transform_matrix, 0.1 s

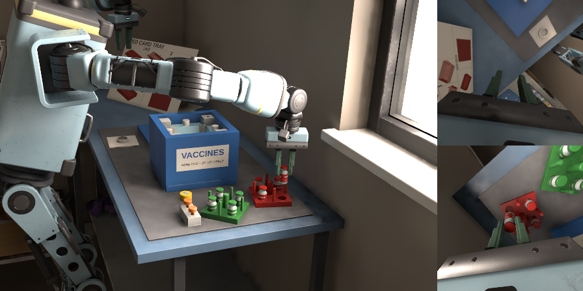R 578 -422 110, 0 0 -100, -93 36 0, 22. L 295 372 319, 0 0 -100, -85 -52 0, 34. Base. Camera -97 -1655 715, 34 87 -36, 94 -35 3
right matrix: -0.357 -0.934 0.003 0.578 -0.934 0.357 0.005 -0.422 -0.005 -0.001 -1.000 0.110; gripper: 0.022
left matrix: 0.523 -0.852 0.003 0.295 -0.852 -0.523 -0.001 0.372 0.003 -0.002 -1.000 0.319; gripper: 0.034
base: 0.000 0.000 0.000

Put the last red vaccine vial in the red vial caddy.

right matrix: -0.356 -0.934 0.001 0.578 -0.934 0.356 0.004 -0.423 -0.004 0.000 -1.000 0.086; gripper: 0.016
left matrix: 0.523 -0.852 0.001 0.295 -0.852 -0.523 0.000 0.372 0.001 -0.001 -1.000 0.319
